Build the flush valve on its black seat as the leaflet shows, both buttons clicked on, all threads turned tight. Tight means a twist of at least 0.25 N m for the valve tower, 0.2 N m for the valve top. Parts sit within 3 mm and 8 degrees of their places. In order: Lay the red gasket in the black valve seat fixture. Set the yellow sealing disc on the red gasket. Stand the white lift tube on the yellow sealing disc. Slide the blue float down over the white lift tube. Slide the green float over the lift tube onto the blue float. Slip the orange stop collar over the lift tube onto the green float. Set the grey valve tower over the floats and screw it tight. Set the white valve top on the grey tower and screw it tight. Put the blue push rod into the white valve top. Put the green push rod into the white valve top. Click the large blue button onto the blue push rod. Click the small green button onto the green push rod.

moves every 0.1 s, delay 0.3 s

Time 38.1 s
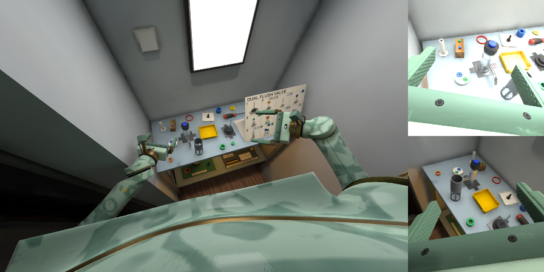C557 R552615336418542539522461589110e607596243 L453634337511542590599506485110e409608225

hold
L503502492499498500500
L508505479498495500500
L513508464497493499500
L517509455497491499500
L515511450497490499500
L511512449496489499500
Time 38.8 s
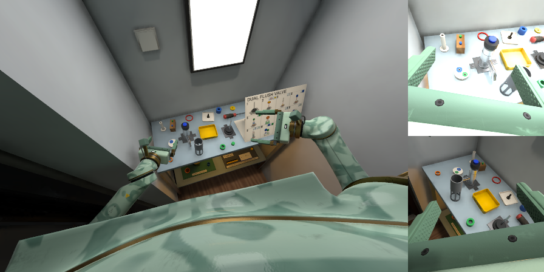C557 R552616336418542539522461589110e607596243 L455636329506545589599506490110e415609218

L503513448496489499500e529490450
L495514448496489499500
L487514449497489499500
L480514450497489498500
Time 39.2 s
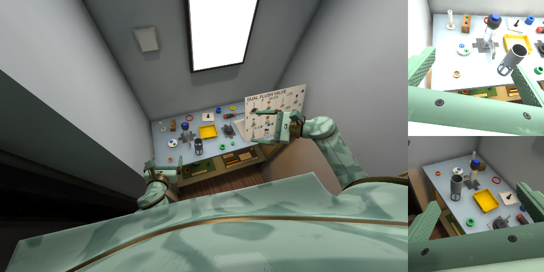C557 R552616336418541539522461589110e607596243 L460640310495549587600504503110e424609203

L474514452496489498500
L471514454496489498500
L468516458497489498500
L466519460497489498500
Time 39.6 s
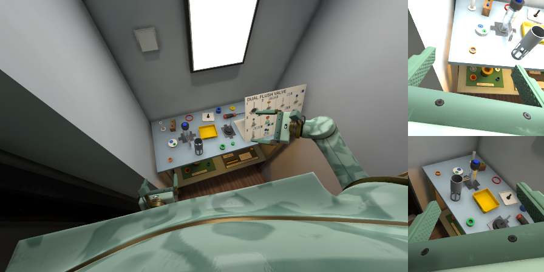C557 R552615336418541539522461589110e607596243 L452646287482554582598502520110e429599180

L467522470497490498500
L471523484497491498500
L474524498497492499500
L479523507498493499500
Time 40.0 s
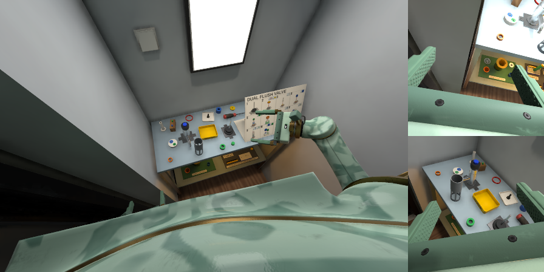C557 R552615336418541539522461589110e607596243 L438654271472558576594500535110e427590170

L486517508498495499500
L494508504
hold
hold
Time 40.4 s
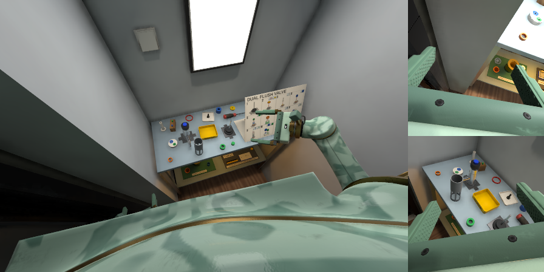C557 R552615336418542539522461589110e607596243 L429663272466561571590500543110e428594173

hold
B501499504
B503497515
B506494529
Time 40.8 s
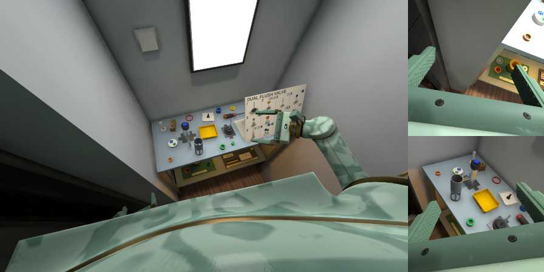C557 R552615336418541539522461589110e607596243 L429663272465562571590500544110e428594174

B509490544
B512488556
B515486566
B517485573
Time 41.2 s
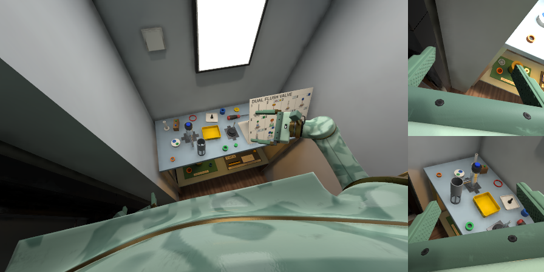C557 R552615336418542539522460589110e607596243 L429663273465562571590500544110e428594174

B517484577
B517484577
B516485573
B515486566
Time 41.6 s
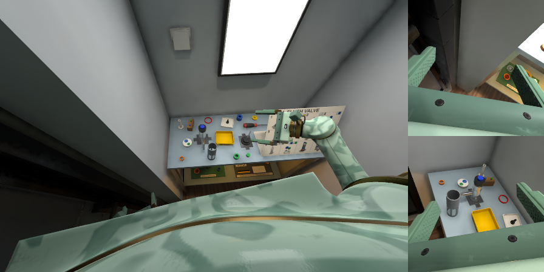C557 R552615336418541539522461589110e607596243 L429663272465562571590500544110e428594174

L499500500 B512488557
R499499499 B510490546
B507493533
B504496517
